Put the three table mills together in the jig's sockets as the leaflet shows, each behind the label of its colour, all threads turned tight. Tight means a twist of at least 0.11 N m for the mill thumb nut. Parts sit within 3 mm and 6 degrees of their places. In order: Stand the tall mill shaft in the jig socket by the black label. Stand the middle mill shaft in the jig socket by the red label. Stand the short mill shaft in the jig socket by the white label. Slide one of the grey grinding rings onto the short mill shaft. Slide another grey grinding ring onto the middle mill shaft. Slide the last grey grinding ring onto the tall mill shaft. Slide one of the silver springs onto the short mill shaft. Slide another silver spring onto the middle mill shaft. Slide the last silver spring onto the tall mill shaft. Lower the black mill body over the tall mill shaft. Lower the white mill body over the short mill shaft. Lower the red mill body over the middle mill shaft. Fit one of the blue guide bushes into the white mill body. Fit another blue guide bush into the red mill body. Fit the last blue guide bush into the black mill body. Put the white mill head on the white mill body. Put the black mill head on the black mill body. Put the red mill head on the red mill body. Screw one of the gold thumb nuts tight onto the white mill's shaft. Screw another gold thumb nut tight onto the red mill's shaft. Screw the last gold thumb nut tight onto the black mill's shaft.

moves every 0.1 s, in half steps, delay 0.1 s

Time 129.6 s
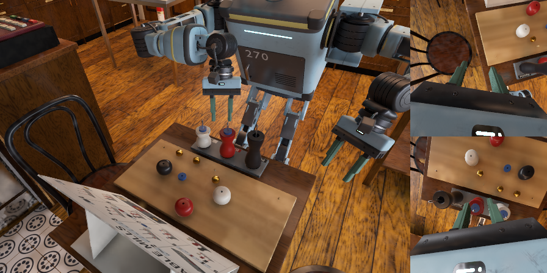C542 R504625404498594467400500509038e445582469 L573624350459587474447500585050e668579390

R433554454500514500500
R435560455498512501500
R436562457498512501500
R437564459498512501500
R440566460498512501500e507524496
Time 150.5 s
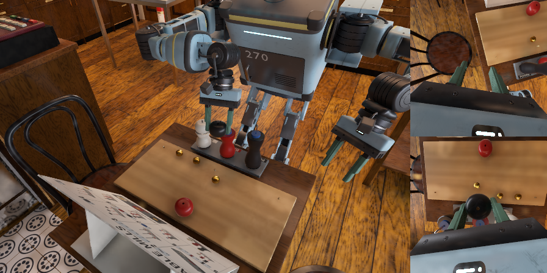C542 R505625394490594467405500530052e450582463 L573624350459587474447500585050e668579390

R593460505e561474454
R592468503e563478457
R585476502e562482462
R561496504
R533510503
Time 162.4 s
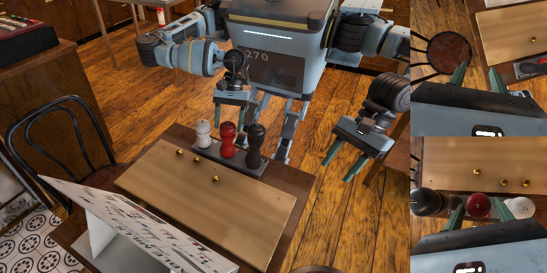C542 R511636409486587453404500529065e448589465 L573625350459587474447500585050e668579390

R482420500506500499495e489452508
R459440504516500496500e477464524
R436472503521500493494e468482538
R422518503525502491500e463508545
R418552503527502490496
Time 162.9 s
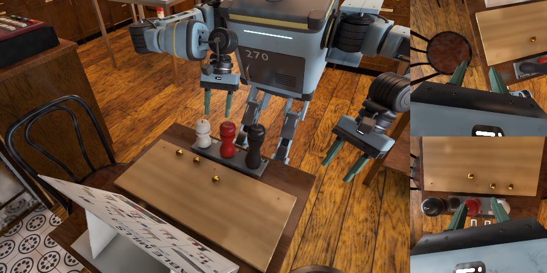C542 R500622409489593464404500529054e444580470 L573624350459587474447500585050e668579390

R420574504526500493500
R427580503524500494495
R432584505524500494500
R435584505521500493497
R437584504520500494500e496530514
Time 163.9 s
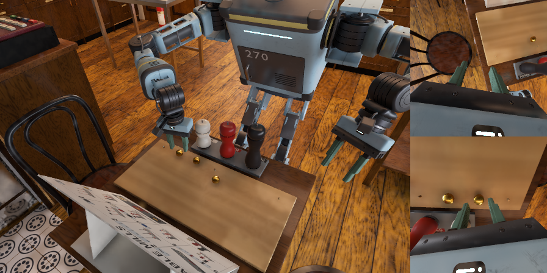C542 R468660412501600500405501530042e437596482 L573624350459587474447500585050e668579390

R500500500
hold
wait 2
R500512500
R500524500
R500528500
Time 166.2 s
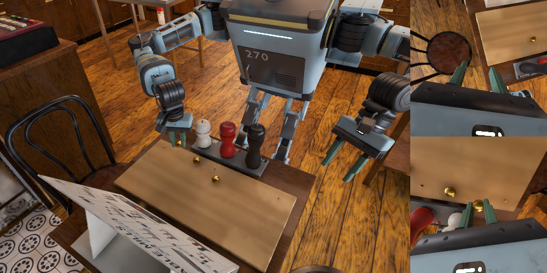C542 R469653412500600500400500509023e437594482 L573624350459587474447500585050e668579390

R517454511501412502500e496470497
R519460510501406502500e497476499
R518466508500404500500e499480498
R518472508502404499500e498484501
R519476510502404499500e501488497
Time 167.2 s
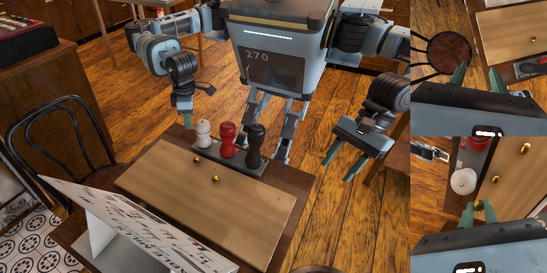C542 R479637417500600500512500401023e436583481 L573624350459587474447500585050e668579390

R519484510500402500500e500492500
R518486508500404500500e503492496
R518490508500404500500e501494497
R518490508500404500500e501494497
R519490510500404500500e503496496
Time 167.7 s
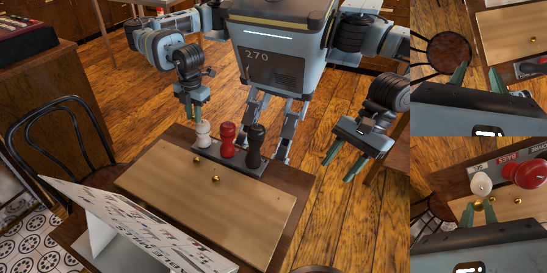C542 R484633420500600500586500449023e436581480 L573625350459587474447500585050e668579390

R519488510500404500500e503494496
R517492511500406500500e503496496
R515494510500412500500e503498496
R513494507500428500500e503496496
R510496506500444500500
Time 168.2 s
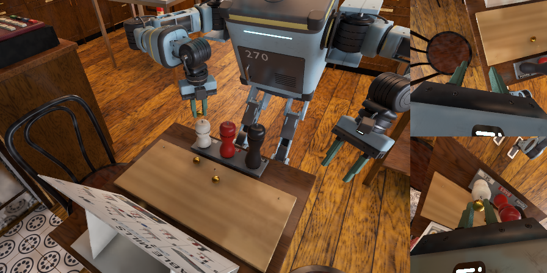C542 R489630422500600500592500538023e437579479 L573624350459587474447500585050e668579390

R506496503500460500500
R504498503500476500500
R503500501500490500500
hold
hold
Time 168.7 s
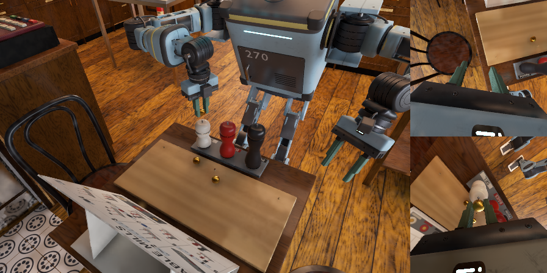C542 R490630423500600499582500557023e437579479 L573624350459587474447500585050e668579390

R500498500500500500500
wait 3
R500512500
R500522500
R500526500502500499500
R500526500
R500524500
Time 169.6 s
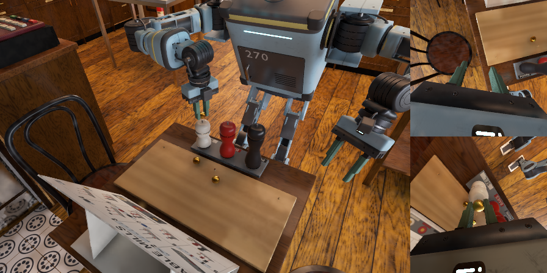C542 R490634423500600500582500557023e437581479 L573624350459587474447500585050e668579390

R500518500
R500510500
hold
hold
R500502500500546500500
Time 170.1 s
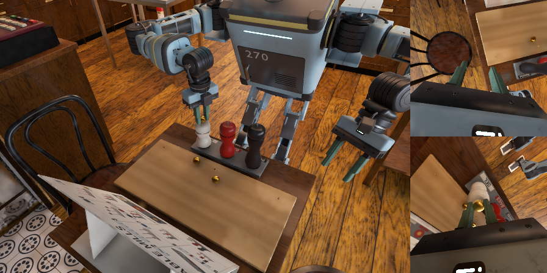C542 R490637423500600500582500557023e437584479 L573624350459587474447500585050e668579390

R500502500500592500500e500500500
R500502500500608500500
R500502500500610500500
R500502500500610500500e500502500
R500502500500610500500
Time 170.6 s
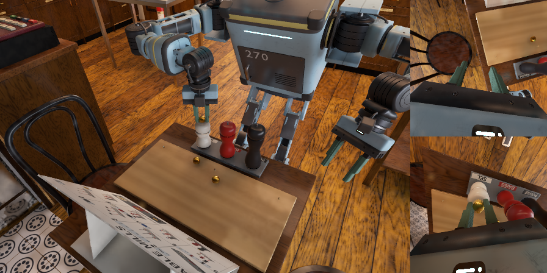C542 R490637423500600500599500485023e437584479 L573624350459587474447500585050e668579390

R500502500500608500500
R500502500500608500500e500502500
R500502500500610500500
R500502500500610500500
R500502500500608500500e500502500
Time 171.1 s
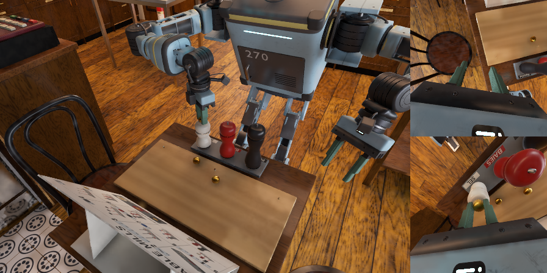C542 R490637423500600500537500407023e437585479 L573624350459587474447500585050e668579390

R500502500500608500500
R500502500500610500500
R500502500500610500500
R500502500500610500500e500502500
R500502500500610500500
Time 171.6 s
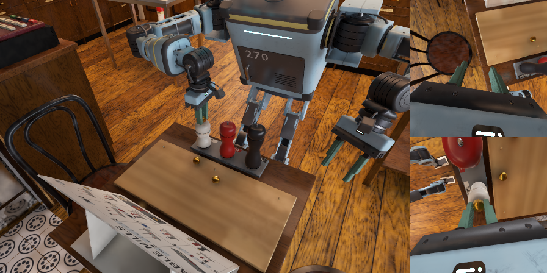C542 R490638423500600500439500421023e438586479 L573624350459587474447500585050e668579390

R500502500500610500500
R500502500500610500500e500504500
R500502500500608500500
R500502500500608500500
R500502500500610500500e502504499
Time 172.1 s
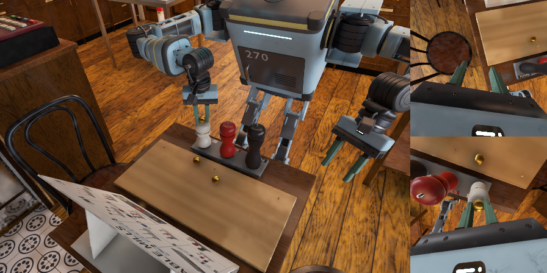C542 R490638423500600500401500512023e438587479 L573624350459587474447500585050e668579390

R500502500500610500500
R500502500500610500500
R500502500500610500500
R500502500500608500500e500502500
R500502500500608500500
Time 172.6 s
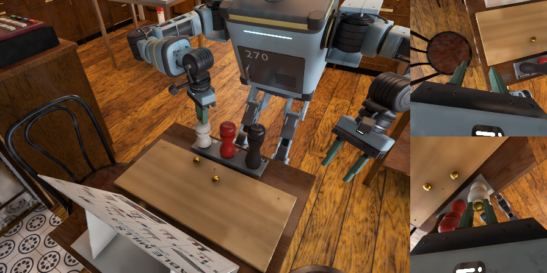C542 R490638423500600500461500592023e438589479 L573624350459587474447500585050e668579390

R500502500500610500500
R500502500500602500500
R500502500500562500500
R500502500500522500500
hold
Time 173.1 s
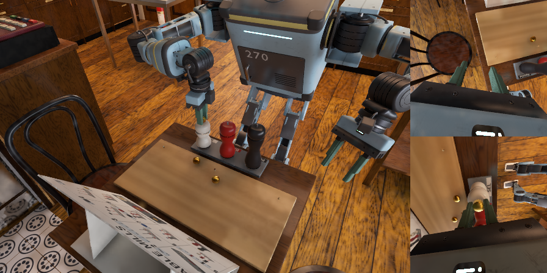C542 R490638423500600500546500589023e438591479 L573624350459587474447500585050e668579390

hold
R500502500500500500510
R500502500500500500508
hold
hold
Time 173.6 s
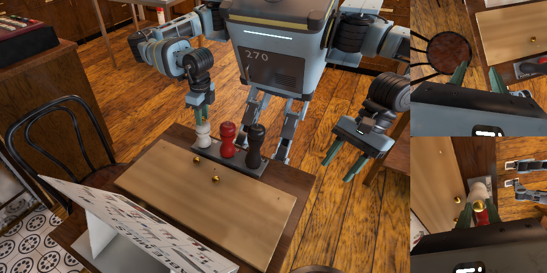C542 R490638423500600500548500588031e438591479 L573624350459587474447500585050e668579390

R500500500500492500500e498492501
R500500500500452500500e501488497
R500498500500412500500
R500500500500394500500
R500500500500390500500
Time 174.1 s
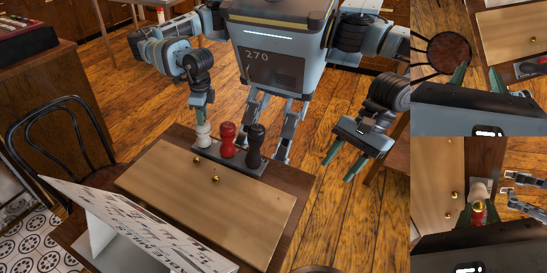C542 R490638423500600500515500599031e438589479 L573624350459587474447500585050e668579390

R500500500500390500500e498492501
R500500500500390500500
R500500500500390500500
R500500500500390500500e498492501
R500500500500390500500
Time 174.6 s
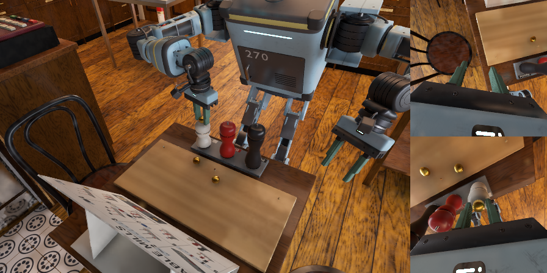C542 R490638423500600500422500563031e438588479 L573624350459587474447500585050e668579390

R500498500500392500500
R500500500500392500500
R500500500500390500500e498492501
R500500500500390500500
R500500500500390500500
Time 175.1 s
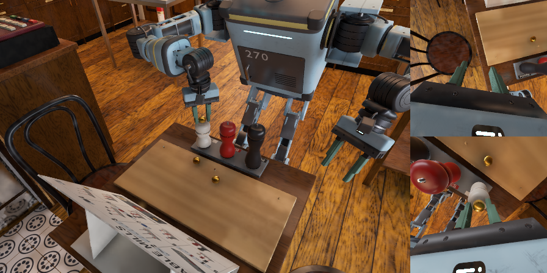C542 R490638423500600500406500465031e438587479 L573624350459587474447500585050e668579390

R500500500500390500500
R500500500500390500500e501488497
R500500500500390500500
R500498500498390501500
R500500500498392501500
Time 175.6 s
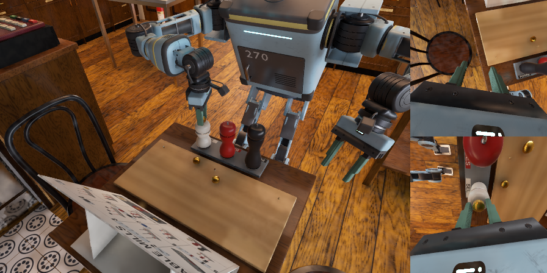C542 R490638423500600501483501401031e437585479 L573624350459587474447500585050e668579390

R500500500500392500500
R500500500500390500500e500492500
R500500500500390500500
R500500500500390500500
R500500500500390500500
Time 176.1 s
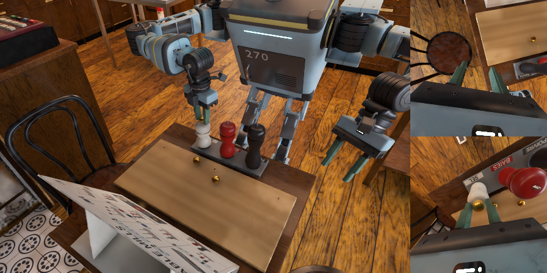C542 R490638423500600500576500435031e437584479 L573624350459587474447500585050e668579390

R500500500500390500500e498494501
R500500500500390500500
R500498500500390500500
R500500500500398500500
R500500500500438500500e500494500
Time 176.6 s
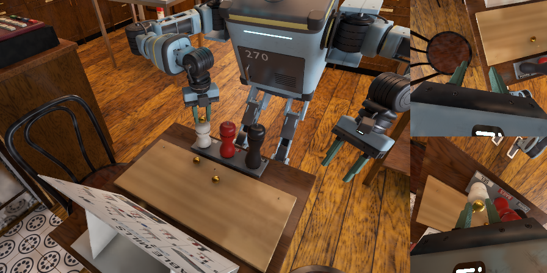C542 R490638423500600501590500543031e437584479 L573624350459587474447500585050e668579390

R500500500500478500500
hold
R500502500500500500477
hold
hold
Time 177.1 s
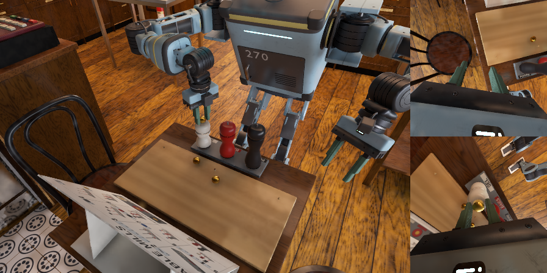C542 R490638423500600500581500559024e437583479 L573624350459587474447500585050e668579390

hold
R500500500500508500500
R500500500500546500500
R500500500500588500500
R500500500500606500500e500502500
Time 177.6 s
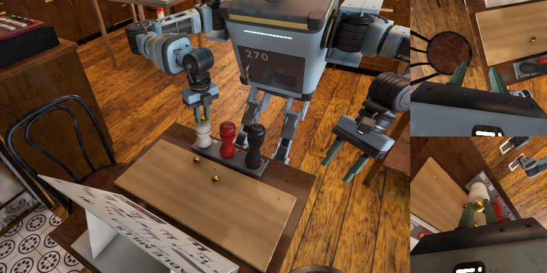C542 R490638423500600500589500546024e438583479 L573624350459587474447500585050e668579390

R500500500500610500500
R500500500500610500500
R500500500500610500500e500500500
R500500500500610500500
R500500500500610500500
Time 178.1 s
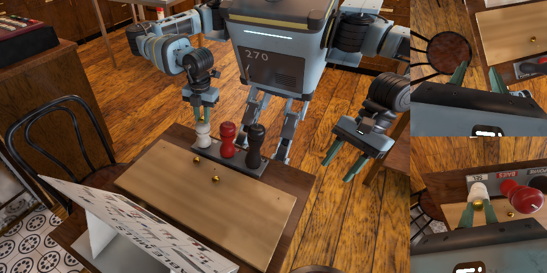C542 R490638423500600500585500448024e437584479 L573624350459587474447500585050e668579390

R500500500500610500500
R500500500500610500500e500500500
R500500500500610500500
R500500500500610500500
R500500500500610500500e500502500
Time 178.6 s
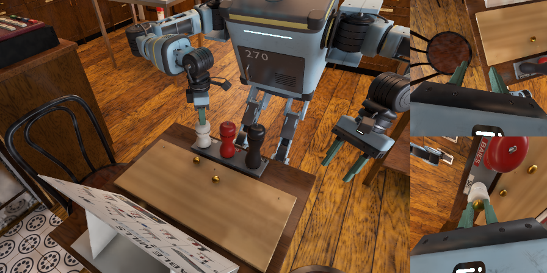C542 R490638423500600500498500400024e437585479 L573624350459587474447500585050e668579390

R500500500500610500500
R500500500500610500500
R500500500500610500500e500502500
R500500500500610500500
R500500500500610500500
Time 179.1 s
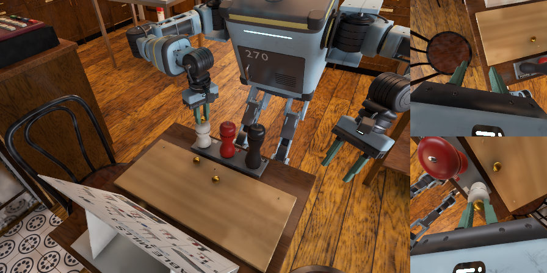C542 R490638423500600500413500452024e438586479 L573624350459587474447500585050e668579390

R500500500500608500500e500502500
R500500500500610500500
R500500500500610500500
R500500500500610500500
R500500500500610500500e500502500
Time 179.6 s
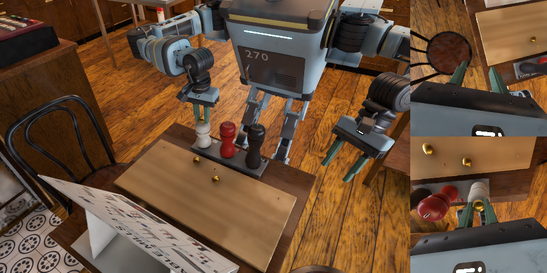C542 R490638423500600500414500551024e438588479 L573624350459587474447500585050e668579390

R500500500500610500500
R500500500500610500500
R500500500500610500500e500504500
R500500500500610500500
R500500500500602500500
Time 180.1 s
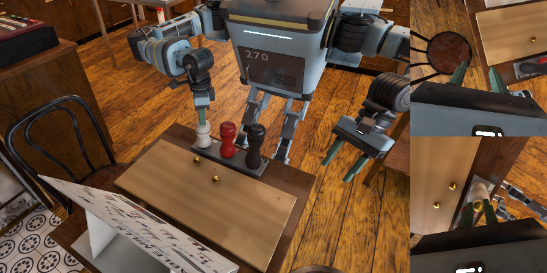C542 R490638423500600500501500600024e438589479 L573624350459587474447500585050e668579390

R500500500500564500500
hold
hold
hold
R500500500500500500510
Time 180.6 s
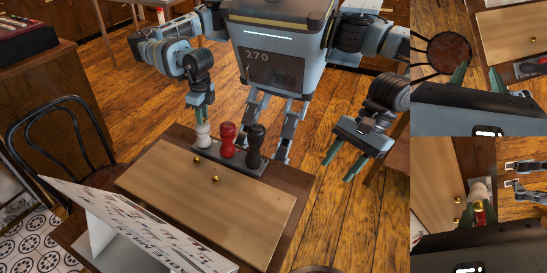C542 R490638423500600500548500588024e438590479 L573624350459587474447500585050e668579390

R500500500500500500507
hold
hold
R500500500500476500500
R500500500500430500500e498490501
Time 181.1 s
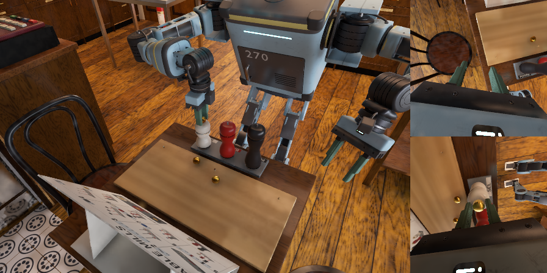C542 R490638423500600500546500589031e438590479 L573624350459587474447500585050e668579390

R500500500500400500500
R500500500500392500500
R501502502500390500500
R500500500500390500500e498490501
R500500500500390500500
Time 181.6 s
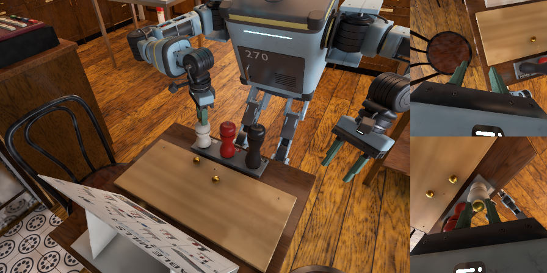C542 R490638423500600500455500589031e438589479 L573624350459587474447500585050e668579390

R500500500500390500500
R500500500500390500500
R499498498500390500500e501490497
R500500500500392500500
R500500500500392500500
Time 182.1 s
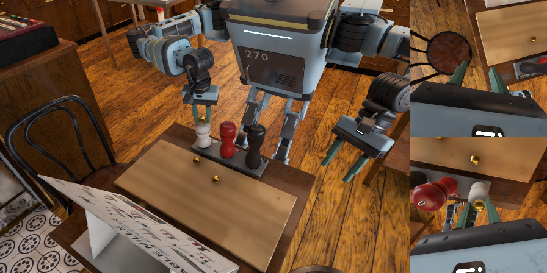C542 R490638423500600500400500506031e438587479 L573624350459587474447500585050e668579390

R500500500500390500500
R500500500500390500500e498492501
R500500500500390500500
R498500501501390502500
R500500500501390502500
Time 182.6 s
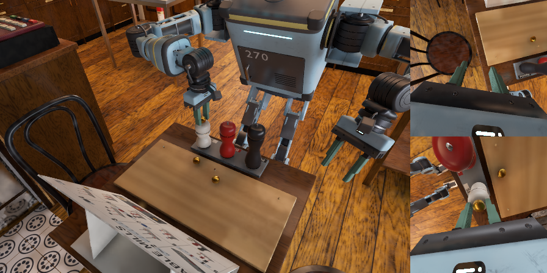C542 R490638423500600500444500417031e437586479 L573624350459587474447500585050e668579390

R500500500500390500500e500492500
R500500500500390500500
R500500500500390500500
R501502502500390500500
R500500500500390500500e498492501
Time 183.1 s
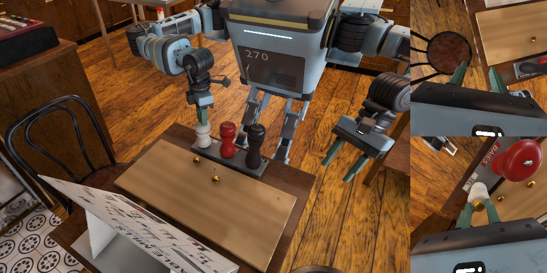C542 R490638423500600500544500410031e438585479 L573624350459587474447500585050e668579390

R500500500500390500500
R500498500500392500500
R500498500500392500500
R499500498500390500500e498494501
R499500498500390500500
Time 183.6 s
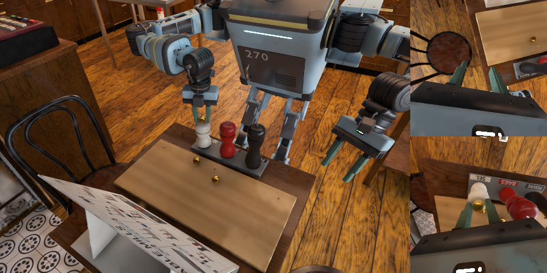C542 R490638423500600500600500492031e437584479 L573624350459587474447500585050e668579390

R500500500500390500500
R501500502500414500500
R500500500500460500500
R500500500500490500500
hold
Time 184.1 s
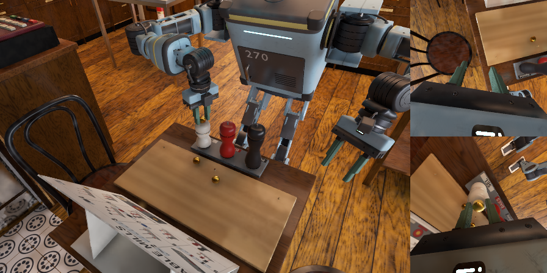C542 R490638423500600500581500559031e437584479 L573624350459587474447500585050e668579390

R500500500500500500478
hold
hold
hold
R500500500500526500500e500494500
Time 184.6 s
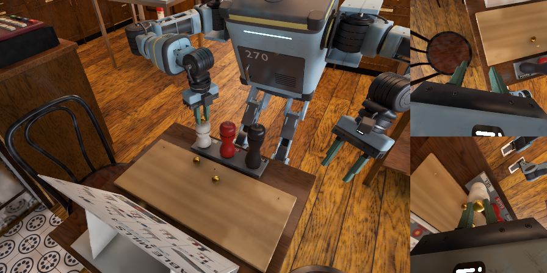C542 R490638423500600500581500559024e437584479 L573624350459587474447500585050e668579390

R500500500500570500500
R500500500500600500500
R500500500500608500500
R500500500500610500500e500498500
R500500500500610500500
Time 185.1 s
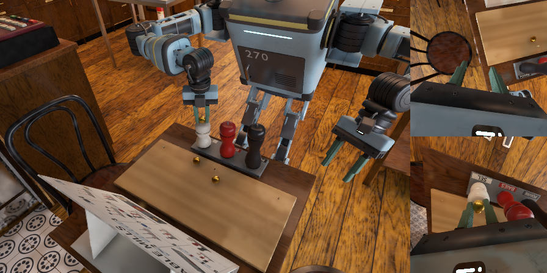C542 R490638423500600500599500487024e437584479 L573624350459587474447500585050e668579390

R500500500500610500500
R500500500500610500500
R500500500500610500500e500500500
R500500500500610500500
R500500500500610500500
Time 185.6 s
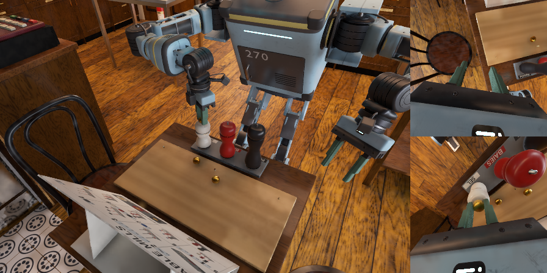C542 R490638423500600500528500404024e437585479 L573624350459587474447500585050e668579390

R500500500500608500500e503502496
R500500500500608500500
R500500500500610500500
R500500500500610500500e500502500
R500500500500610500500
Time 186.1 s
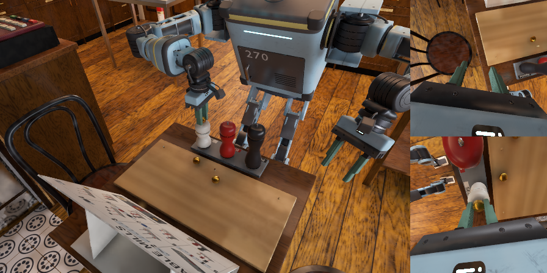C542 R490638423500600500440500420024e438586479 L573624350459587474447500585050e668579390

R500500500500610500500
R500500500500610500500e500502500
R500500500500610500500
R501500502500610500500
R501500502500610500500e500504500
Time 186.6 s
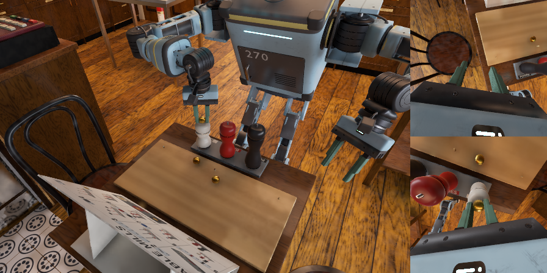C542 R490638423500600500401500512024e438587479 L573624350459587474447500585050e668579390

R500500500500610500500
R500500500501610497500
R500500500499610498500e499504503
R501500502500610500500
R500500500500610500500
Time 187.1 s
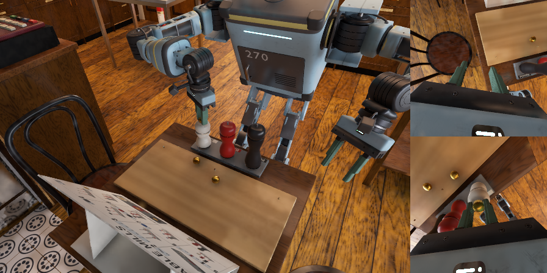C542 R490638423500600500460500592024e438588479 L573624350459587474447500585050e668579390

R500500500500610500500
R500500500500610500500e500502500
R500500500500584500500
R500500500500540500500
hold
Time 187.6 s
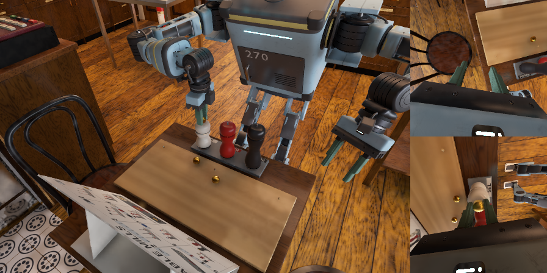C542 R490638423500600500546500589024e438590479 L573624350459587474447500585050e668579390

hold
R500500500500500500510
R500500500500500500507
R500500500500492500500
R500500500500454500500
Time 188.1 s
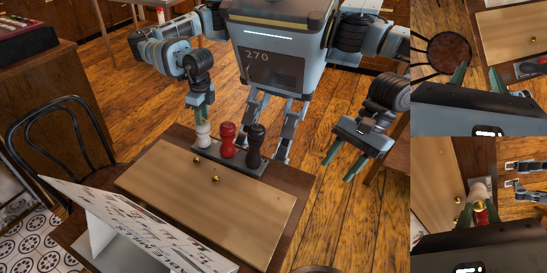C542 R490638423500600500547500588031e438590479 L573624350459587474447500585050e668579390

R500500500500412500500
R500500500500394500500e498490501
R500500500500390500500
R500500500500390500500
R500500500500390500500
